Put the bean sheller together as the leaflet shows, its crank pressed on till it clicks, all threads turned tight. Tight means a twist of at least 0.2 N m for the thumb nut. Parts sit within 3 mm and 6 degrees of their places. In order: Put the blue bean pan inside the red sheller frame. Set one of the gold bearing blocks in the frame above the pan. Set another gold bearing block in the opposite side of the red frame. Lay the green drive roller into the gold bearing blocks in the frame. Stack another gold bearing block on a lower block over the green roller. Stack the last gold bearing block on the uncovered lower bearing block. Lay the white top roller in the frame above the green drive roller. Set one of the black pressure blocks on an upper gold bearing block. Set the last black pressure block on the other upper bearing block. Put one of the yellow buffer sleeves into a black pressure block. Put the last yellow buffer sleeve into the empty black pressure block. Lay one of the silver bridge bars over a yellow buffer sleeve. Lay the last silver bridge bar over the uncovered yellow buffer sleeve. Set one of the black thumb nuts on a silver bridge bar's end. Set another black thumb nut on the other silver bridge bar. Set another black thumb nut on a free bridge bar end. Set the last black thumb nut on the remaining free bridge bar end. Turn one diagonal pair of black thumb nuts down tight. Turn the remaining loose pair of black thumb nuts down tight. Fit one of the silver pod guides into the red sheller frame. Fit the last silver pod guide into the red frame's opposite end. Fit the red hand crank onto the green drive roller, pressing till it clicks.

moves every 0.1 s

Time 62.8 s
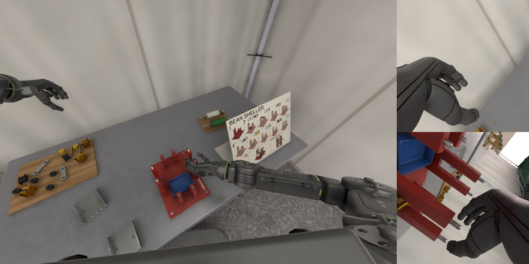C550 R499621317450521584415508448035t512515605i518563605m503563605r489564602l477565592e610594272 L387572344501598522519521404040t513485605i518434606m503432605r490433602l477430592e373553241

R507441505496504501500 L471555496496474498500t501483496i500512498m500508499l500503500
R508442518492508502500 L471555496496475498500t500499500i500502500m500502500r500502500l500501500
R510445532488513502500 L470555497495474498500m500501500l500502500
R510448541485516503500 L470555497495474498500
R511450546484517503500 L470556497495474498500m500499500
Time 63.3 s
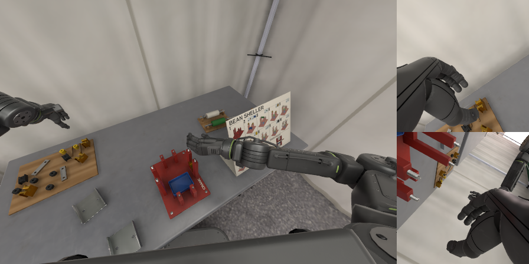C550 R502597327462532586409500460035t512515605i518563605m503563605r489564602l477565592e612581281 L373597343498599514555513418037t513485604i518436606m503435605r490434602l477433592e373556242

R511450547483518503500e492473526 L471555497495474498500e504513517
R511449548483518503500 L471555497495474498500
R511449548483518503500 L471554497496474498500
R512450548483518503500 L470555496496475498500
R512450549483518503500 L470555496496475498500
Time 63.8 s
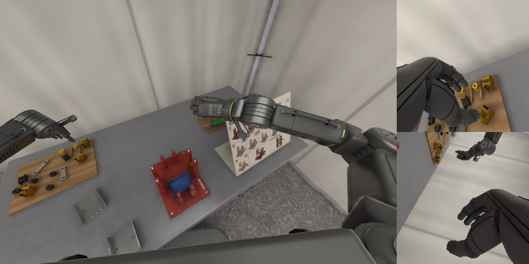C550 R508578346481552583402489485035t512515605i518563605m503563605r489564602l477565592e609570291 L361619342498600507581506442038t513486605i518435606m503435605r490434602l477433592e375562249

R512449548483518503500 L470555497495475498500
R511449549483518503500 L470555497495474498500
R512449548483518503500 L470555497495474498500
R513451547483518504500 L476546497496478498500
R516454544483518504500 L485529497498486499500
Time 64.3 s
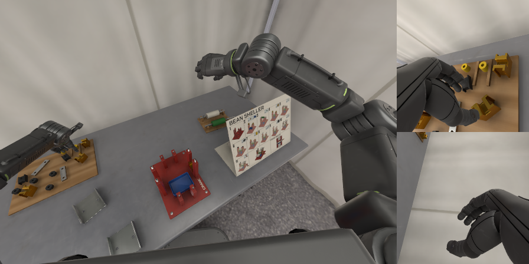C550 R513559366498570571402485512035t512515605i518563605m503563605r489564602l477565592e600557301 L350641341500600500596500471038t513486605i518435606m503435605r490434602l477433592e382573260

R522457538484519505500
R528462530485519507500
R536468521486519508500
R543475513487519510500
R550482505487519511500
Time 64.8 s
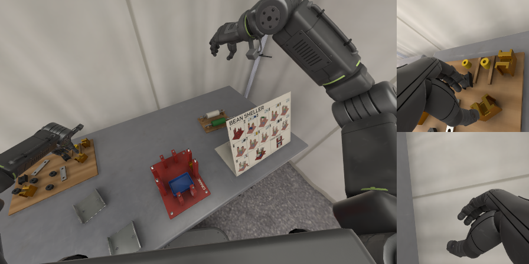C550 R525546376506584554411480540035t512515605i518563605m503563605r489564602l477565592e595549304 L349643341500600500597500475038t513486605i518435606m503435605r490434602l477433592e384575263

R556487496488519512500e526494482
R562492489489519513500
R565495483490519514500
R567498480491518515500
R567499479491518514500
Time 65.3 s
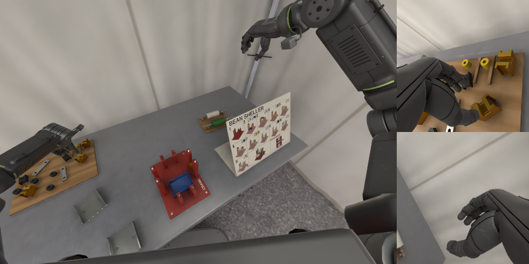C550 R549544371501592540429472564035t512515605i518563605m503563605r489564602l477565592e608549294 L348643341500600500597500475038t513486605i518435606m503435605r490434602l477433592e384575263

R567500479491518514500
R567499479490519514500
R567499478490519514500
R567499478490519515500
R556499481492515512500
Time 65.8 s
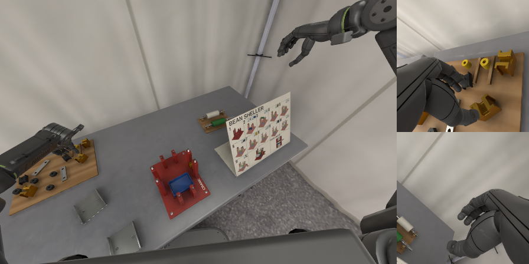C550 R575544362490595529454470583035t512515605i518563605m503563605r489564602l477565592e621550278 L348643341500600500597500475038t513486605i518435606m503435605r490434602l477433592e383575263

R536499488495510508500
R517500494
L500500500
hold
hold
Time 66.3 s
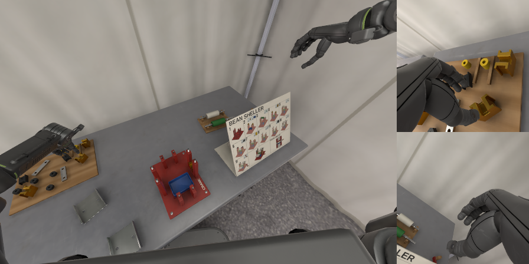C550 R582544360487596526461471587035t512515605i518563605m503563605r489564602l477565592e624550272 L348643341500600500597500475038t513486605i518435606m503435605r490434602l477433592e384575263

R500499498
hold
R500499498
R500498498
hold
R500499498
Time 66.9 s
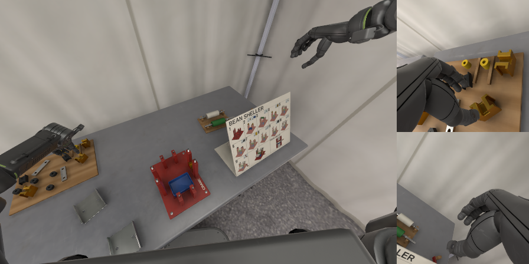C550 R582544360488596527461471587035t512515605i518563605m503563605r489564602l477565592e624550272 L348643341500600500597500475038t513486605i518435606m503435605r490434602l477433592e384575263

hold
hold
L501516498
L502532498
L502542498500501500500
L501541498
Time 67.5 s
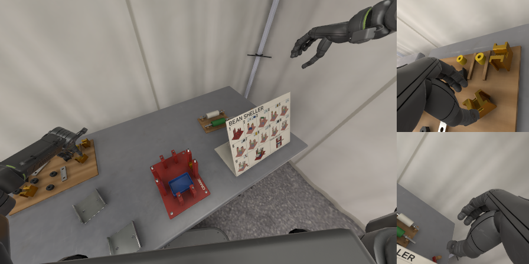C550 R582544360488596527461471587035t512515605i518563605m503563605r489564602l477565592e624550272 L349651341500600500597500474038t513486605i518435606m503435605r490434602l477433592e386579265

R500499499 L500533498
L501524498500500500500
L501514498
hold
hold
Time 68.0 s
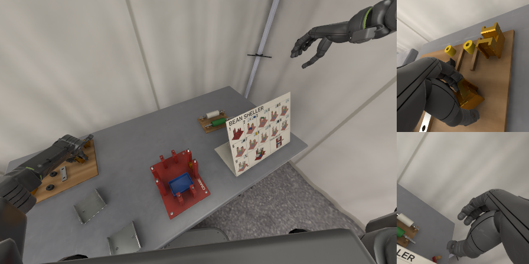C550 R582544360488596527461471587035t512515605i518563605m503563605r489564602l477565592e624550272 L349660341500600500597500474038t513486605i518435606m503435605r490434602l477433592e390583268

Lt500497500i500503500m500503500r500503500l500501500
Lt500495500i500506500m500505500r500505500l500503500
Lt500495500r500505500
Lt500495500i500506500m500505500r500505500l500503500
Lt500496500i500506500m500505500r500505500l500503500
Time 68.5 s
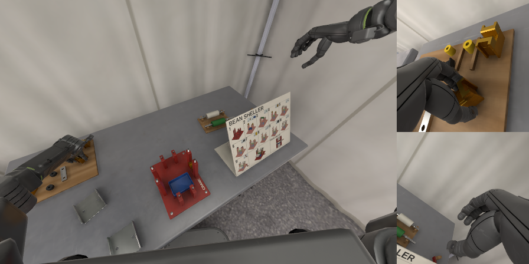C550 R582544360488596527461471587035t512515605i518563605m503563605r489564602l477565592e624550272 L349661341500600500597500474027t513481605i518442606m503441605r490440602l477436592e390584268

Lt500496500i500506500m500505500r500505500l500503500
L500499499t500496500i500501500m500505500r500505500l500504500
Lt500500499m500505500r500505500l500504500
Lt500497499i500504499m500501500r500507500l500506500
Lt500490498i500507498m500501499r500501499l500509500
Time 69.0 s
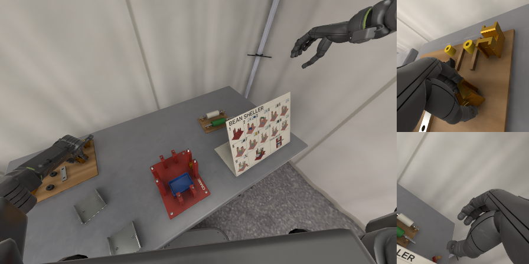C550 R582544360488596527461471587035t512515605i518563605m503563605r489564602l477565592e624550272 L349661341500600500597500474023t513481604i518445606m503445606r489447603l477443592e390584268

Lt501484496i500510497m500502498r500502499
Lt501482495m500503498r500502499
L500498499m500503499r500502500
L500494499t500484496
L500488499i499510497
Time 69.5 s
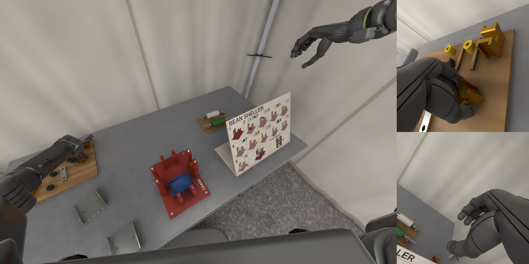C550 R582544360488596527461471587035t512515605i518563605m503563605r489564602l477565592e624550272 L349660340500600500597500474021t513478604i518445605m503445605r489446603l477449592e390583268

L500478499r501503499e490487495
L501468499
L500459499
L501456499
L501466499
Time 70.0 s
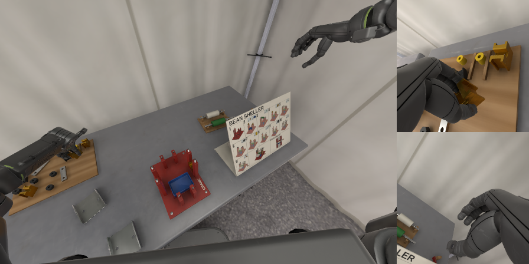C550 R582544360488596527461471587035t512515605i518563605m503563605r489564602l477565592e624550272 L349647341500600500597500474021t513478605i518445605m503445605r490446603l477449592e385577264

L501480499
hold
hold
hold
hold
B497499500
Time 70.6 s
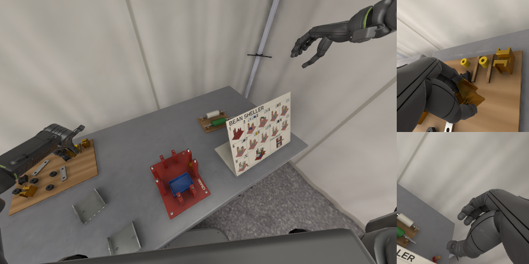C550 R582544360488596527461471587035t512515605i518563605m503563605r489564602l477565592e624550272 L349644341500600500597500474021t513478605i518445605m503445605r490446603l477449592e384575263

B487494500
B473488500
B460482500
B450478500
B445475500
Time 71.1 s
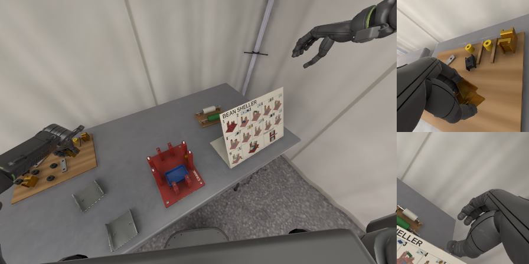C550 R582543359488596527460471587035t512515605i518563605m503563605r489564602l477565592e625550270 L349644340500600500597500474021t513478605i518445605m503445605r490446603l477449592e383574261

B444475500
B448477500
B455480501
B467485501
B481491500
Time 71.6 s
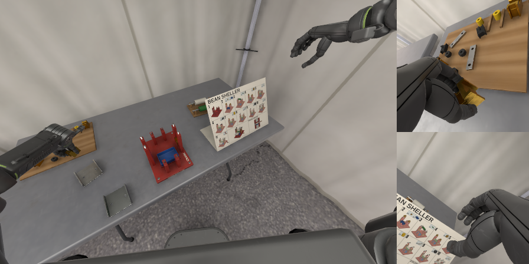C549 R581544360487596527461470587035t512515605i518563605m503563605r489564602l477565592e623550274 L349644341500600500597500474021t513478605i518445605m503445605r490446603l477449592e383575265

hold
hold
hold
hold
hold
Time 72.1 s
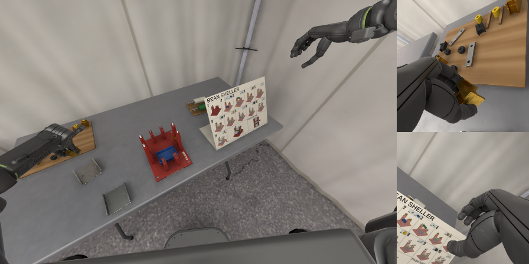C550 R582544360488596526460471587035t512515605i518563605m503563605r489564602l477565592e624550271 L349645340500600499597500474021t513478605i518445605m503445605r490446603l477449592e384575262

hold
hold
hold
hold
hold
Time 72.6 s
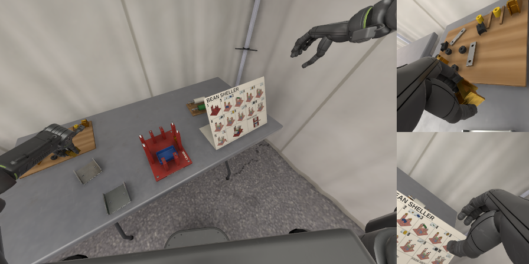C550 R582544360488596527461471587035t512515605i518563605m503563605r489564602l477565592e624550272 L349644341500600500597500474021t513478605i518445605m503445605r490446603l477449592e384575263

hold
hold
hold
L510492499500508500500
L519485500500516500500
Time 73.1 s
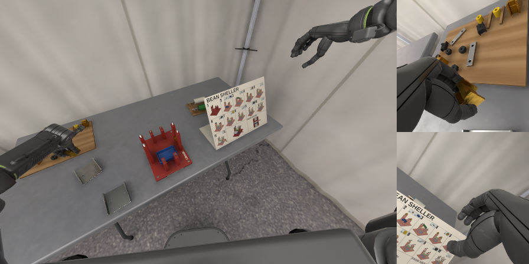C550 R582544360488596527461471587035t512515605i518563605m503563605r489564602l477565592e624550272 L349644341500600500596500473021t513478605i518445605m503445605r490446603l477449592e383575262

L527479499500522500500
L530476499500525500500
L531476499500525500500
L531476500500526499500t499485496r500504498
L531477500500526499500
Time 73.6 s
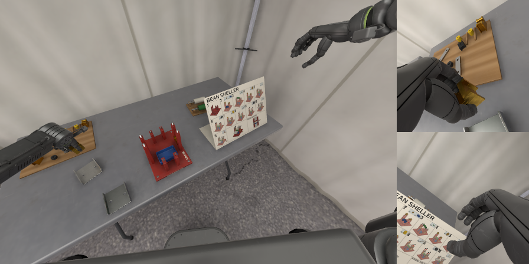C550 R582544360488596527461471587035t512515605i518563605m503563605r489564602l477565592e624550272 L360636341500600500583500444021t513479605i518445605m503445605r490446602l477449592e378569254

L530476500500526499500
L530476499501525500500i500509498r500502499
L531476499501525500500
L531476500500525499500
L531477500500526499500
